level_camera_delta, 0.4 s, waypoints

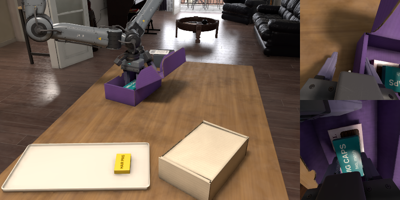R -81 509 1139, 0 100 -1, 87 -1 -49, 53. L 7 515 1253, 51 82 -28, -48 0 -88, 62. Base. Camera 552, 0 46 89, 100 1 0

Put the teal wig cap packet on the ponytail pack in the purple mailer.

R500505500500500500513 L500500500500500500500
